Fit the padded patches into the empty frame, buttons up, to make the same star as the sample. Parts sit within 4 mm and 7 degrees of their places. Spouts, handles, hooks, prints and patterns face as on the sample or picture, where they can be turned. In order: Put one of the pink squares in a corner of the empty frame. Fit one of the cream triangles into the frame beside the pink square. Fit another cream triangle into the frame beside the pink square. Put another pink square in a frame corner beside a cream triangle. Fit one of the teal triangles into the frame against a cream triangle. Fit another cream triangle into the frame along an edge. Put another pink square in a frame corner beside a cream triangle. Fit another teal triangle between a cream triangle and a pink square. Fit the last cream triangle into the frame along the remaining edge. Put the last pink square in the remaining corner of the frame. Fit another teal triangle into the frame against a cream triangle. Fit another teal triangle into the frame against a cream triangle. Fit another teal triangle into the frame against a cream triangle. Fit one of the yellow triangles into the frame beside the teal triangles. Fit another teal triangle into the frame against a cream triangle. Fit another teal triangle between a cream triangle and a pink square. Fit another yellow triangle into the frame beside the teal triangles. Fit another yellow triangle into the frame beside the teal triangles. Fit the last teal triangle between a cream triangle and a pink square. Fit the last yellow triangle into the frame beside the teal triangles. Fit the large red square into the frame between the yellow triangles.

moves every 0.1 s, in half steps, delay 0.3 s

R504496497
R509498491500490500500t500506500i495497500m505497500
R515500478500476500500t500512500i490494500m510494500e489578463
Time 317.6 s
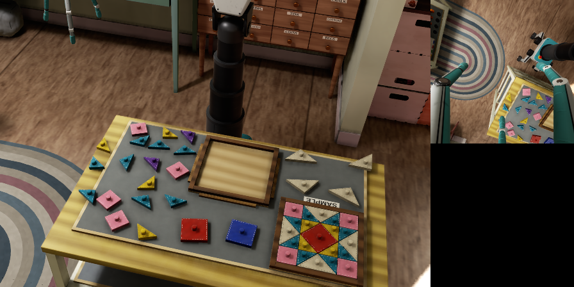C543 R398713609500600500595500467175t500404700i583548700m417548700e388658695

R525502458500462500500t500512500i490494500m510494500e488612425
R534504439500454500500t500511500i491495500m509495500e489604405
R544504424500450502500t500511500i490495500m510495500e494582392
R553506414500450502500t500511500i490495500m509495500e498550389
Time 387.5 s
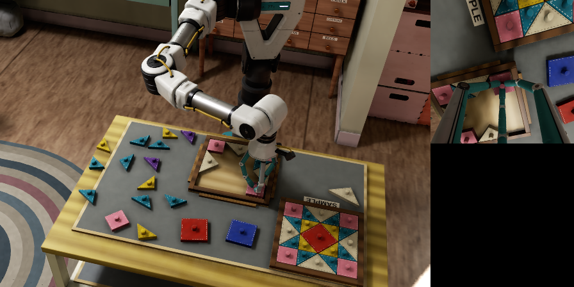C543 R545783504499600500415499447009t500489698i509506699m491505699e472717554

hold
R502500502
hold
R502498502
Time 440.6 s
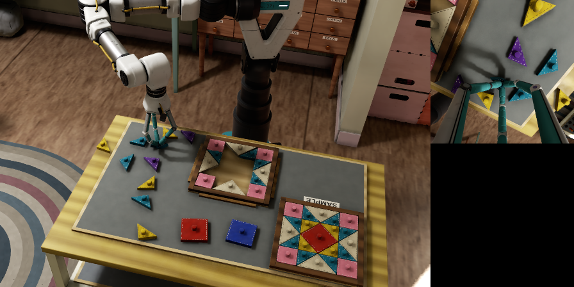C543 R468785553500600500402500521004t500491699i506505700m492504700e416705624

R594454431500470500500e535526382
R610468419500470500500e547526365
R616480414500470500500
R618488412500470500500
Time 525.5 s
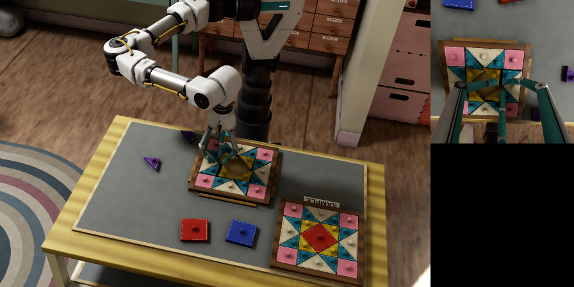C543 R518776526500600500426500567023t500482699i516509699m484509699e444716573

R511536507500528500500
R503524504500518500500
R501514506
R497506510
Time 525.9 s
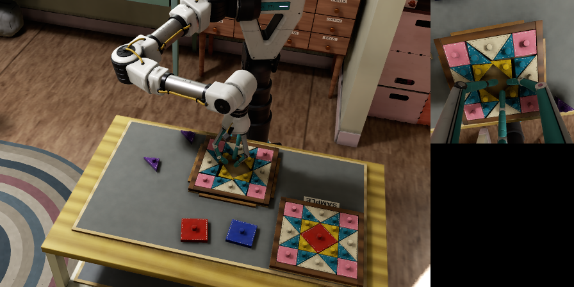C543 R528783530500600500441500581023t500482699i516509699m484509699e449720569

R498500512
R498498514
R502496512
R501496510
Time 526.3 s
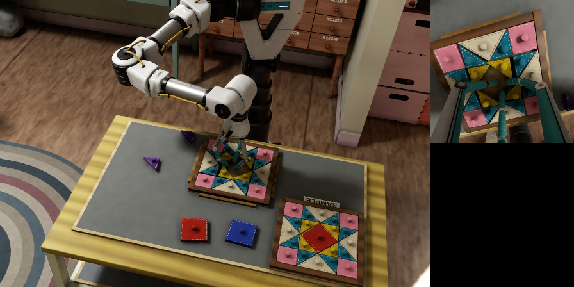C543 R528787531500600500448499585023t500482699i516509699m484509699e449722569

hold
hold
R503498504
hold
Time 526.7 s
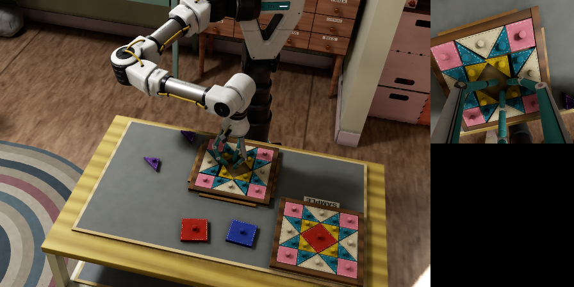C543 R527787532500600500448500585023t500482699i516509699m484509699e448722570

hold
R503498496500512500500
R505498489500524500500e502494498
R508498481500538500500
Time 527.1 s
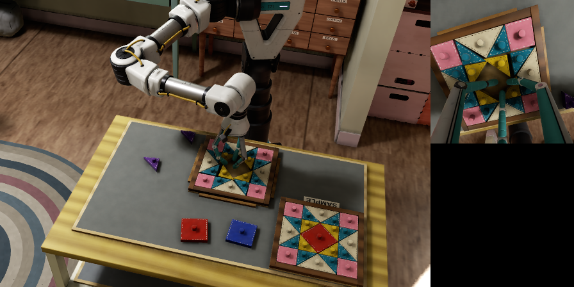C543 R527787533500600500448500585023t500482699i516509699m484509699e448722570

R509496475498546500500
R509498473498550500500
R509498473500552500500
R509498477500550500500
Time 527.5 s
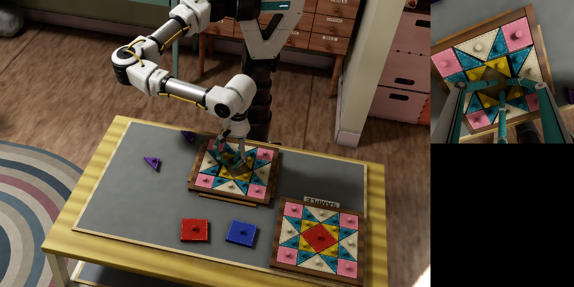C543 R528787531500600500459500591023t500482699i516509699m484509699e449721569

R508498483500546500500
R503498490498534500500
R497496494
R490496497
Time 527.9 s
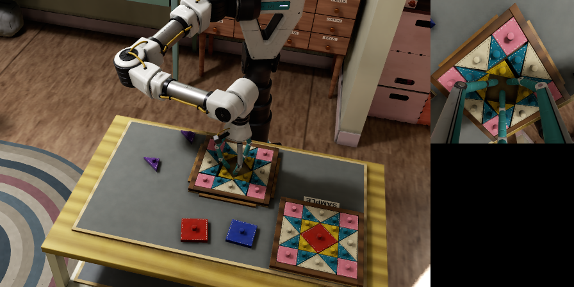C543 R529787526500600500486500599023t500482699i516509699m484509699e451721568

R486496500500502500500
R484498502
R486498502
R490498501
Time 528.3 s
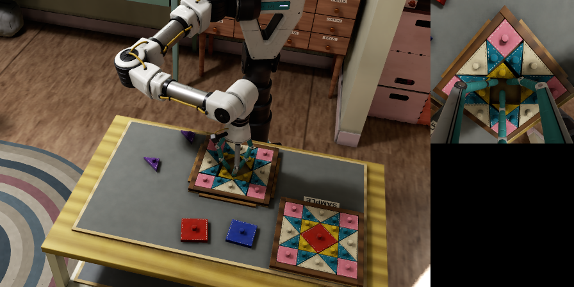C543 R528787525500600500497500600023t500482699i516509699m484509699e451722567

R496498503500502500500t500503499i496498499m504498499
R504498503500512500500t500507498i491495497m509495497
R512498502500524500500t500510497i487492496m513492496
R523496503500536500500t500497501i503502501m497502501
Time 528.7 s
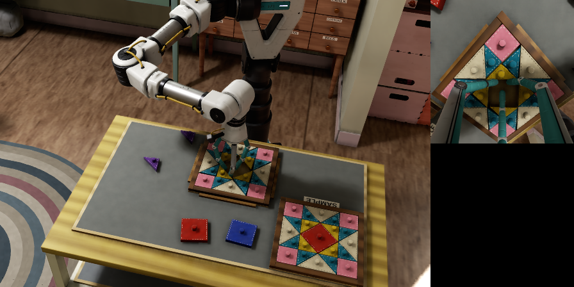C543 R526787525500600500497500600023t500482699i515509699m484509699e450721569

R529496502500544502500
R531498502500550502500
R529498502500552502500
R525498503500552500500
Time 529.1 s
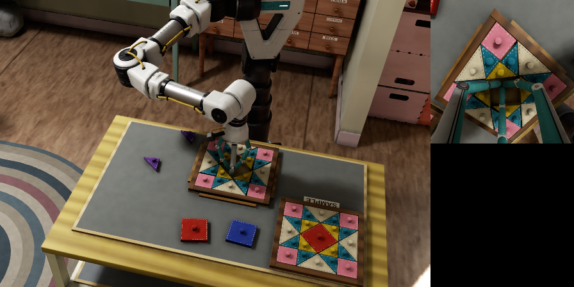C543 R528787525500600500510500599011t500487698i509506698m491505698e450722568

R518498502500546500500
R514498500500534500500
R512498496
R507498495
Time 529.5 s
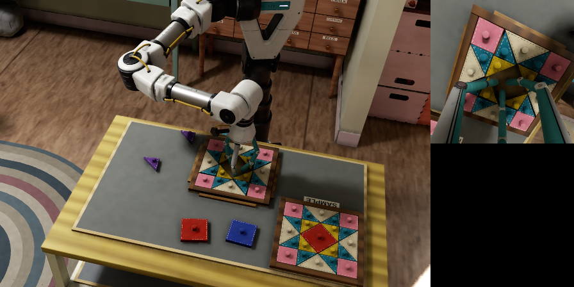C543 R532787525500600500537500593021t500483699i514509699m486509699e454723566

R505498493
R501496494
R501496496
hold
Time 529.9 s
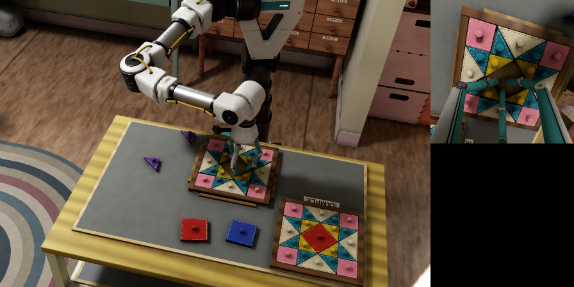C543 R533787524500600501548500588021t500483699i514509699m486509699e456724565

R502498500
hold
hold
R502498500
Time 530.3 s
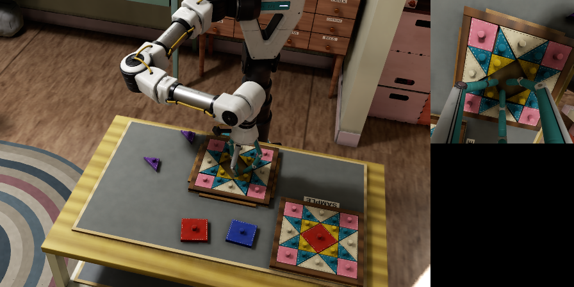C543 R533787523500600501548500588021t500483699i514509699m486509699e456724564

R502498498
hold
R502496500498502500500
R503496508498512500500
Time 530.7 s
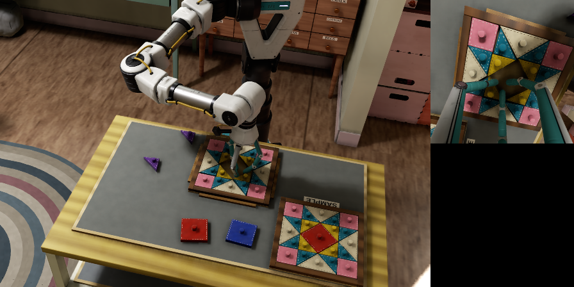C543 R533787523500600501548500588021t500483699i514509699m486509699e456724564

R504496518498524500500
R505498526500536500500
R506498531500544500500
R507498535500550500500
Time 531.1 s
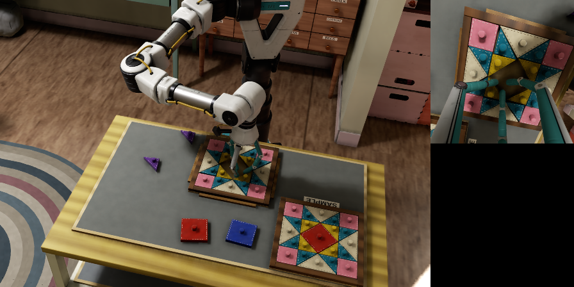C543 R534787523500600500550500586021t500483699i514509699m486509699e456724564

R507498535500552500500
R506498531500552500500
R505498524500546500500
R506498515500534500500
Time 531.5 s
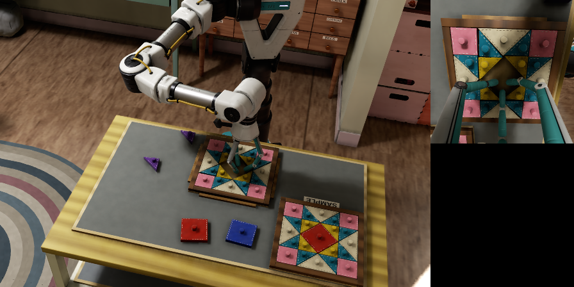C543 R534787527500600500569500572021t500483699i514509699m486509699e455725565

R509498509
hold
R508498503
hold
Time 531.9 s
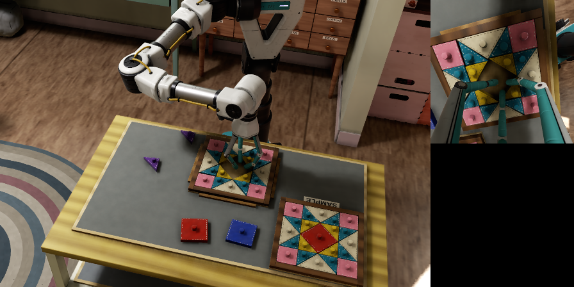C543 R535787531500600500585500553021t500483699i514509699m486509699e455726566

R502498502500496500500e496494501
R498498498500482500500
R491498495500466500500
R487496492500454500500
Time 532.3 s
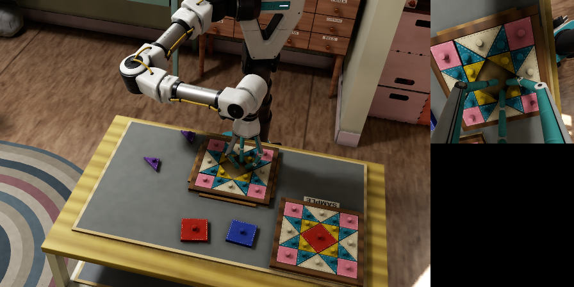C543 R536787531500600500585500552021t500483699i514509699m486509699e455726566

R483496490500448500500
R482496488500446500500
R482498488500446500500
R482498488500446500500
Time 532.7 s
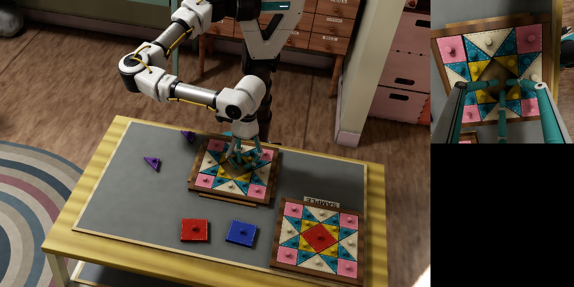C543 R534787530500600500572500569021t500483699i514509699m486509699e454724566

R483498490500446500500
R485498490500446500500
R485498490498446500500
R485498490498446500500
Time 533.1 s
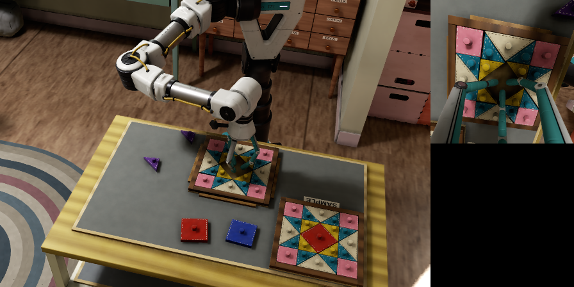C543 R531787527500600500549500587021t500483699i514509699m486509699e452723567

R485498492498446500500
R485498492500446500500
R487498492500448502500
R489498493500462502500
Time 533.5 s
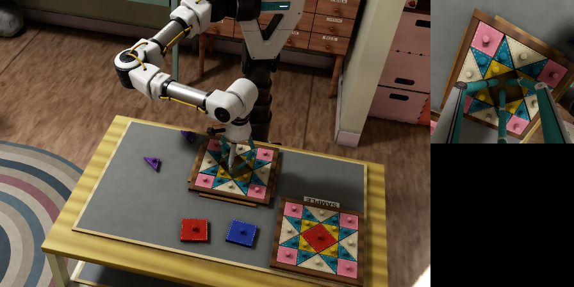C543 R529787526500600500525500597021t500483699i514509699m486509699e451723568

R492496497
R494496501
R496496503
hold
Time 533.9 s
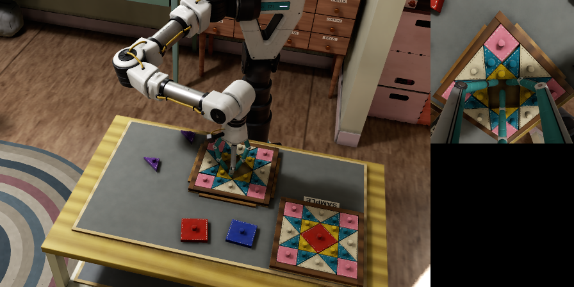C543 R526787524500600500499500600021t500483699i514509699m486509699e450722568

hold
hold
R502486502
R504472503t500505499i494496498m506496498
R518454512t500510497i487492496m513492496
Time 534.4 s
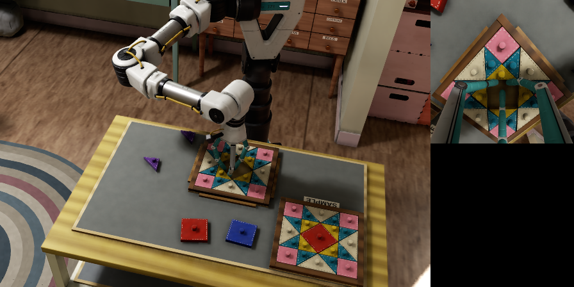C543 R525787524500600500497500600021t500483699i514509699m486509699e449722569

R536446526t500513496i484490494m516490494
R564456544t500511496i487492495m513493495
R584472556t500494503i508505504m492505504e540494468
R584498557
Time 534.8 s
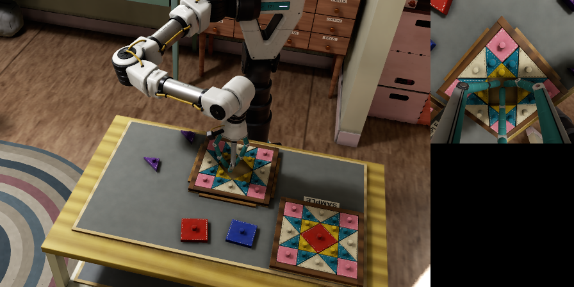C543 R526783525500600500498500600002t500490697i506503696m494503696e450721568

R571516549i507505503m493505503
R547526534
R524526517t500499500
R509516507500500498500
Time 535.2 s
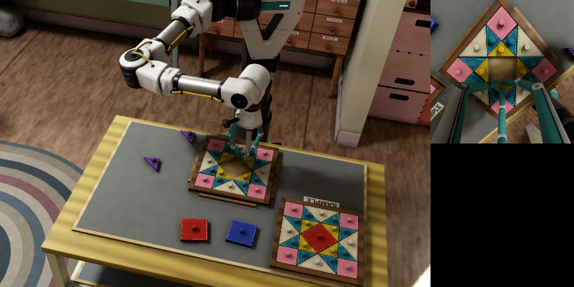C543 R538779533499600500497500600013t500487699i511506699m489506699e456719564

hold
hold
hold
R502502502
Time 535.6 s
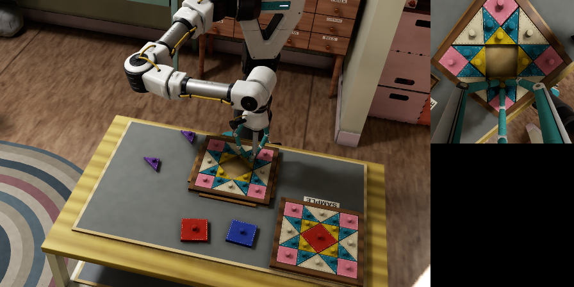C543 R542783535500600500498500600016t500486699i512507700m488507700e459722562

R502504502
R502506500
hold
R502502498
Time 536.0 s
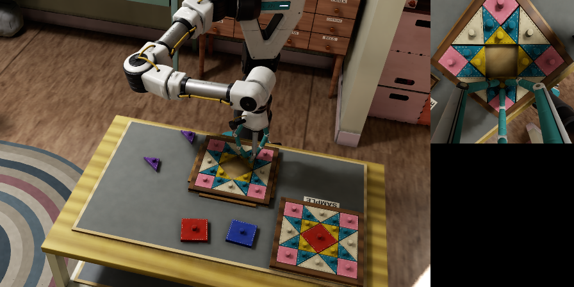C543 R542783535500600500497500600016t500486699i512507700m488507700e458722562

R502500498
hold
R502496498i501500500
R502488500
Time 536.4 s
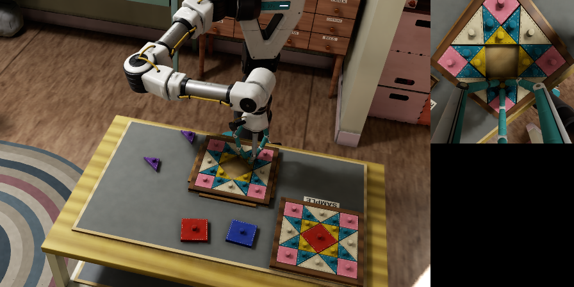C543 R542784535500600500498500600016t500486699i512507699m488507699e459722562

R502478502
R503466504
R503458504
R503458504
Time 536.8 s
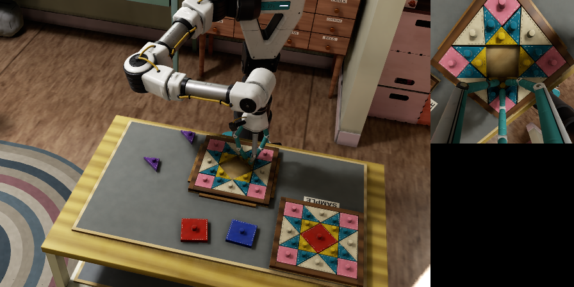C543 R542783534500600500498500600016t500486699i513507699m488507699e459722562

R502466502
R501478504
hold
hold
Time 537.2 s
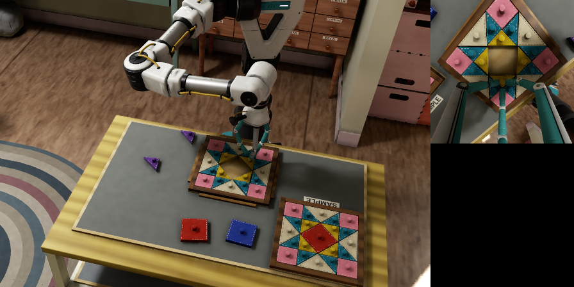C543 R542778535500600500498500600016t500486699i513507699m488507699e459720562

hold
R502498502
hold
R497498492500498500500t500494500i505503500m495503500
R485496476500496500500t500491500i508504500m492504500
R467494450500494500500
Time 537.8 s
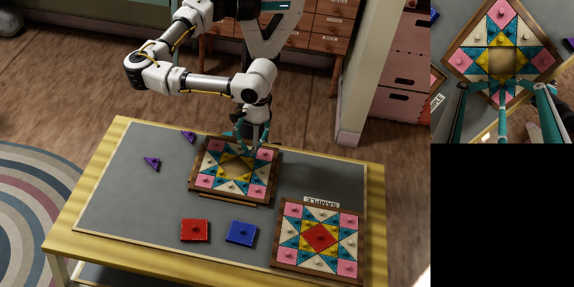C543 R542776535500600500498500600016t500486699i513507699m488507699e459719561

R449494422500492500500i503502500
R435496402500490500500
R427496389500490500500
R422498383498490500500
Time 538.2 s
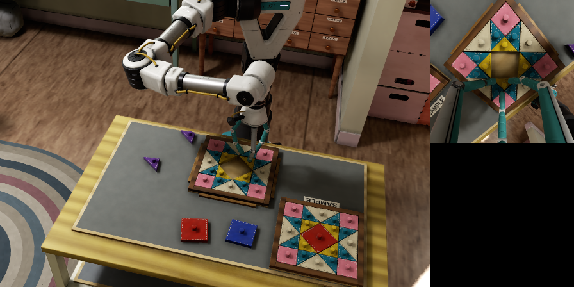C543 R539776530500600500495500600033t500477699i520511699m480511700e458719562

R422498381498490500500
R422498379498490500500
R422496379498490502500
R422496379498490502500
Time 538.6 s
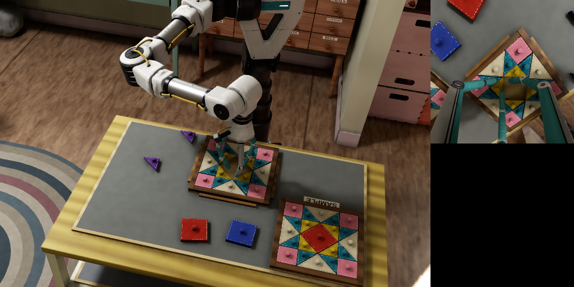C543 R526776510501600501489499599034t500477699i520512700m480512700e456717563

R422498381498490502500
R422504381498490500500
R422510383496490501500
R429524392496490501500
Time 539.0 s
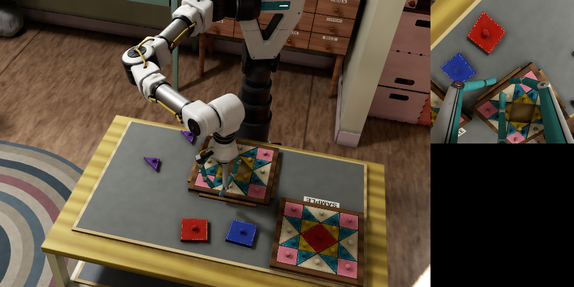C543 R515776493500600501484499599034t500477699i520512700m480512700e458715561

R440540409496490503500
R457548435498492502500
R477546463498494502500
R490536485
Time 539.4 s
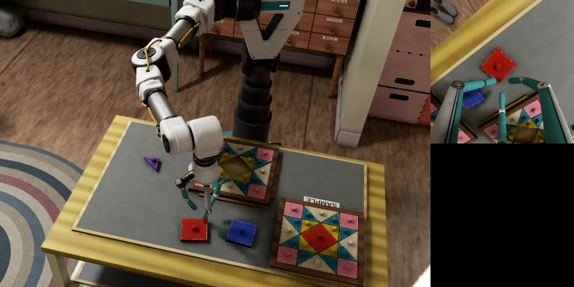C543 R503778474501600501479499598034t500477699i520512700m480511700e466713556

R498524498
R500514502498498500500
R503506504
hold
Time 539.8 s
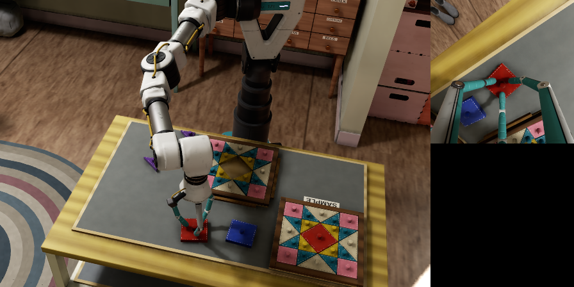C543 R499785467500600501476499597034t500477699i520512700m480512700e473714553

hold
Rt500504500i496497500m504498500
hold
Rt500504500m504498500
Rt500505500i495497500m505497500
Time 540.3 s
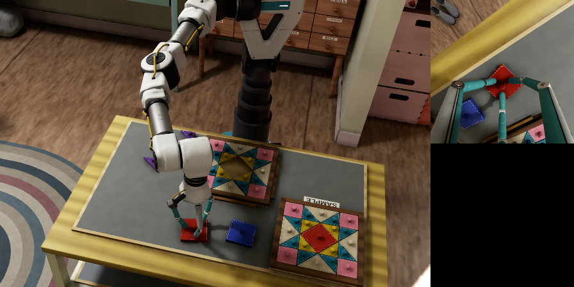C543 R499786467500600500475500597033t500477699i520512699m480511699e473715553

Rt500505500
Rt500505500i495497500m505497500
Rt500506500i494496499m506497499
Ri494496499m506497499
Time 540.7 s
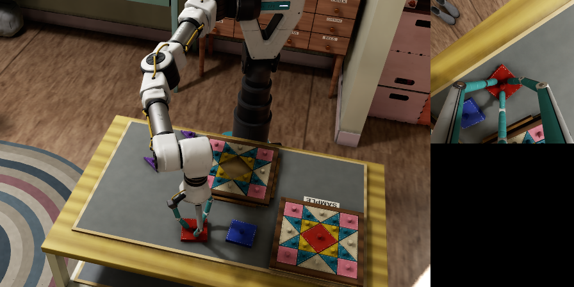C543 R499786467500600500475500597027t500481700i518510700m483510700e473715553

Rt500507499i494497499m506497499
Rt500502499i495497499m505497499
Ri495497500m505497500
Rm504497500
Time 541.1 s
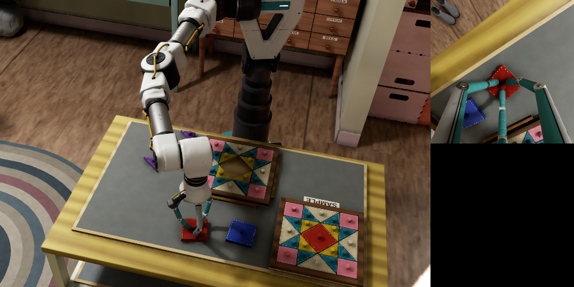C543 R499786467500600500475500597018t500484700i513508700m487508700e473715553

Ri495497500m505497500
Ri493496499m506497499
Rm507497499
Ri496498499m507496499
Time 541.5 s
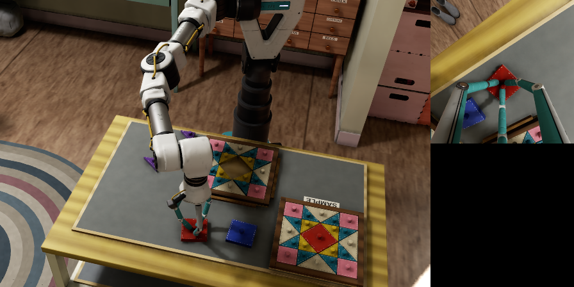C543 R499786467500600500475500597014t500484700i511506701m490506700e473715554

Rt500506498i491495496m508496497
Rt500512496i484491493m515492493
Rt500517494i477487489m522488489
Rt500516494i477487489
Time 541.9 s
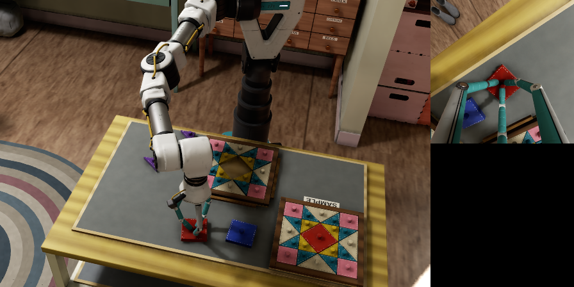C543 R499786467500600500475500597012t500484700i510506701m491504701e473715554

hold
Ri478488490
R502494502
R502482502
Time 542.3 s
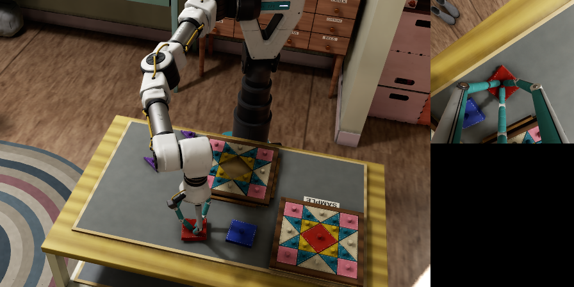C543 R499786467500600500475500597007t500488698i508504700m493503700e473715554

R505464509500496500500
R513446524500488500500
R529436553500480500500
R546438587500474500500
